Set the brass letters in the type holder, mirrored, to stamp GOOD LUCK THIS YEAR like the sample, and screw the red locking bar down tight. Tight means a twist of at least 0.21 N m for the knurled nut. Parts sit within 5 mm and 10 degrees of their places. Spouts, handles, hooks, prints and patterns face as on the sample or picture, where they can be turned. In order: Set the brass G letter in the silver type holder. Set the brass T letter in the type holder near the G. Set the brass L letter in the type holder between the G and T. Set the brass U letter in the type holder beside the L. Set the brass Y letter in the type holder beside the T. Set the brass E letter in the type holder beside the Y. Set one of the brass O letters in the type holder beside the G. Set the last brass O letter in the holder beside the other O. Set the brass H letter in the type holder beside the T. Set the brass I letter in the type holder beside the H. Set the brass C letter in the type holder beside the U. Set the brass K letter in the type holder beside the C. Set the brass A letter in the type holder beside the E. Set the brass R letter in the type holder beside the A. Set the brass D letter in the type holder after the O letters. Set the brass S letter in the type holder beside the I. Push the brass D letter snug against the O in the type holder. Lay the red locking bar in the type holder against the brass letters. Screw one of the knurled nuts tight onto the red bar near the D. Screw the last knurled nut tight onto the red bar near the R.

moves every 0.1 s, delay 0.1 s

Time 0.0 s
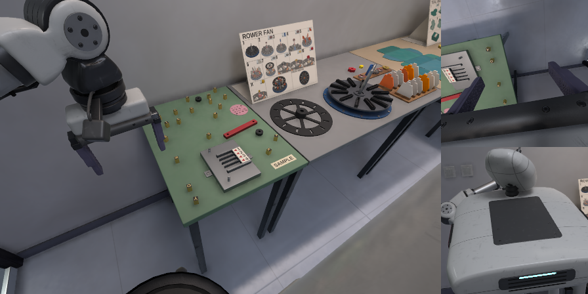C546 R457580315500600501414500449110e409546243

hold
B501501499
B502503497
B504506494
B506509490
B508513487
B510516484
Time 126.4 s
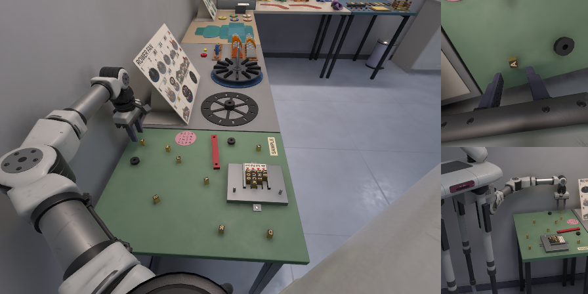C546 R422637392500600500487500401030e422577301

R500516500500499500500
R500515500
R500510500
hold
hold
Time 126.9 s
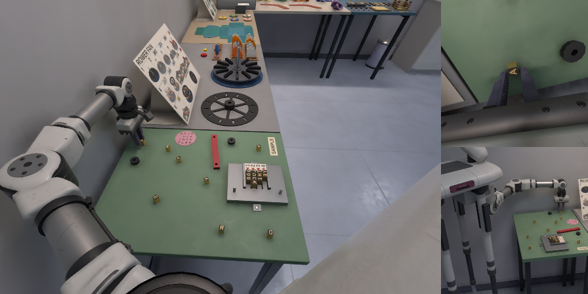C546 R422643391500600500488500401022e422580301

R500500500500500500488
hold
R500501500
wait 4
R500500500500500500497
R500500500500500500497
R500500500500500500497
R500500500500500500497
R500500500500500500506
hold
hold
hold
R500495500
R501488500
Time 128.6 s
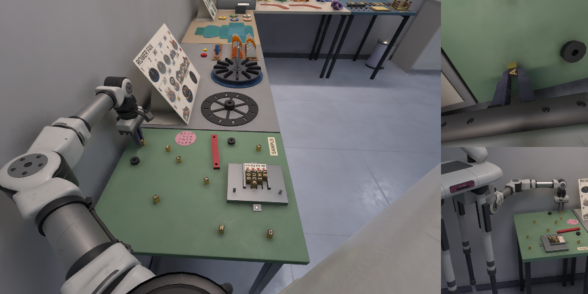C546 R422642391500600500488500401013e422579301

R502477499
R505468497500498500500
R517470492500492500500
R531479486500487500500
R545489479499482500500
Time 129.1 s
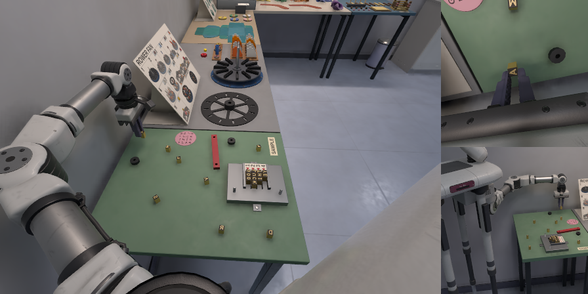C546 R430629388500600501498501400013e420572298

R553496474499478500500
R557500473499477500500
R557500473499476499500
R558501473500476499500
R558501473500476500500
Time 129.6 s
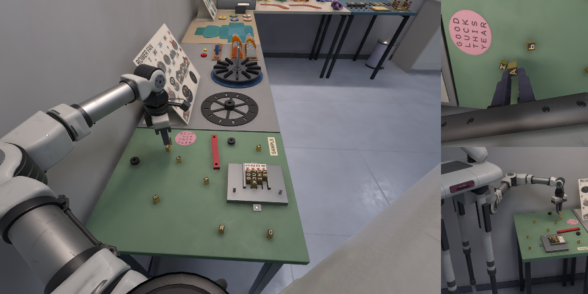C546 R460628374500600500540501408013e418567294

R558500473499476500500
R558500473499476499500
R557500473500476500500
R558500473500476500500
R557500473499476500500e518494520
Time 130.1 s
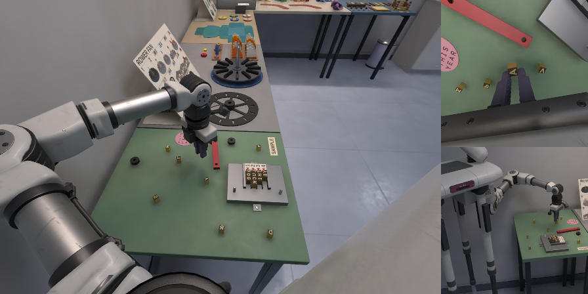C546 R491628359499600500576501435013e424561300

R557500474500476500500
R557500474500476500500
R557500473500476500500
R556500474500476500500
R553501475500477500500
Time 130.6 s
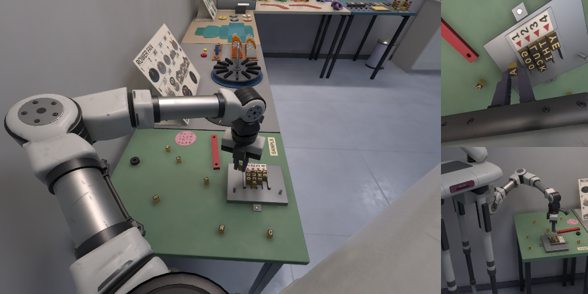C546 R522628345499600500597501474013e439556313

R542504480500482499500
R530505486500487499500
R516503493500493500500
R506502497500497500500
hold
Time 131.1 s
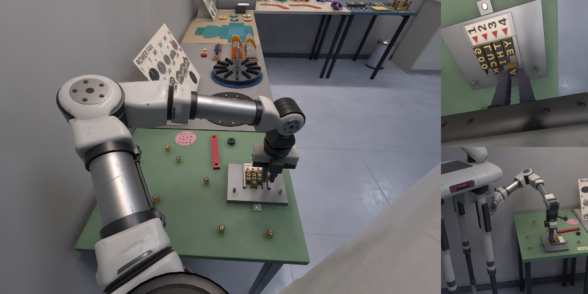C546 R537630338500600500600500494013e450554319

hold
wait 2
R499501500
R499504500
R500509500
R500512500
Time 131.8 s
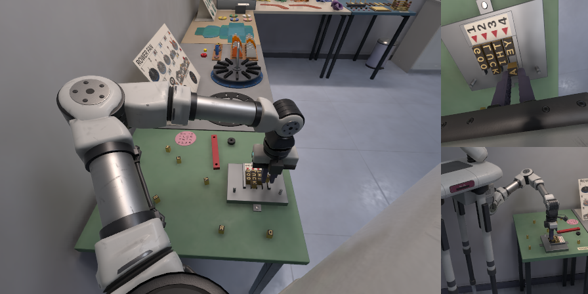C546 R536632338500600500600500495013e450555320

R500513500
R500512500
R501509500
R500506500500500500510
hold
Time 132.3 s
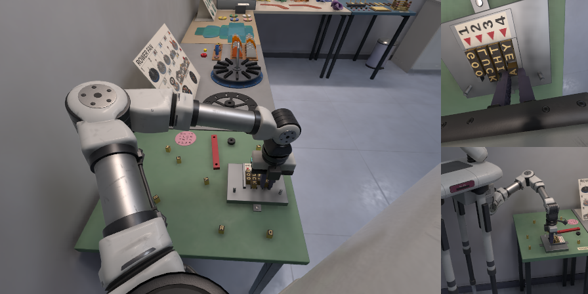C546 R537638338500600500600500495013e451558321

hold
R500500500
hold
hold
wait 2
R500497500
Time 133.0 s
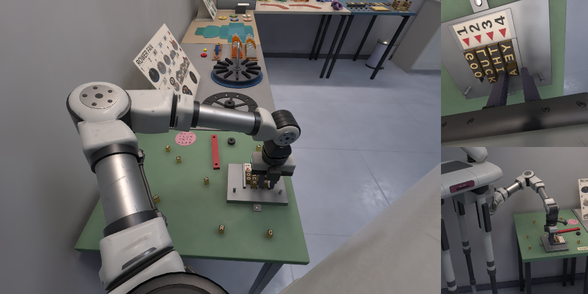C546 R537638338500600500600500495023e450558321

R500494500
R500489500
R500487500
R500490500
R500495501
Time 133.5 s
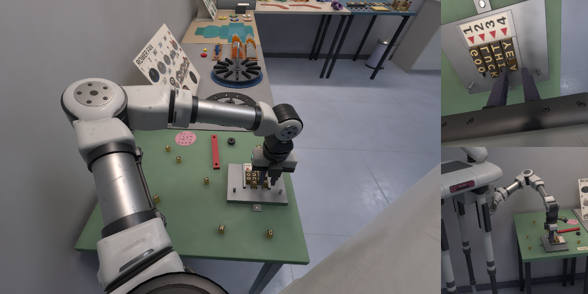C546 R536633338500600500600500495023e450556320

R500498500
R500499500
hold
hold
B499499500
B491497500
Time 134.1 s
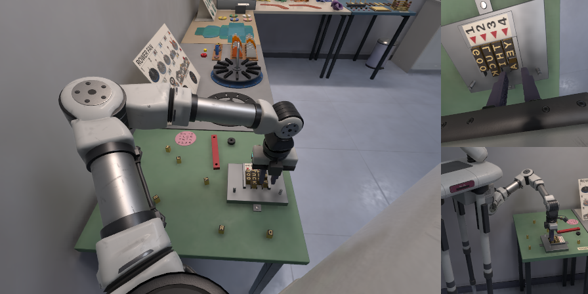C546 R536632338500600500600500495023e450555320

B477493500
B464488500
B460487501
B467489501
B483494500
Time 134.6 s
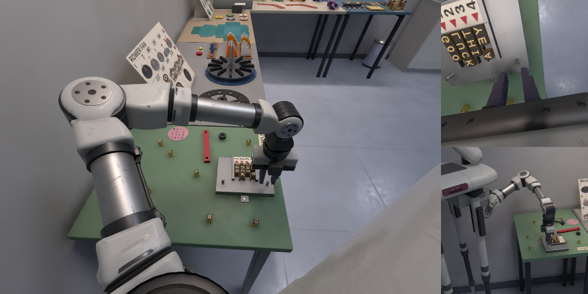C546 R536632338500600500600500495023e451555319

hold
hold
hold
hold
hold
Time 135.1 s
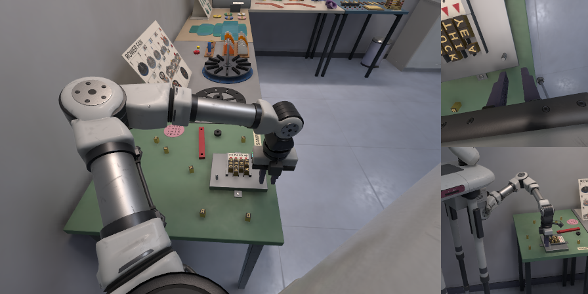C546 R536632338500600500600500495023e450555320

hold
R497500499500503500517
R491500496500509500500
R479500492500520499500
R468500488500531499500
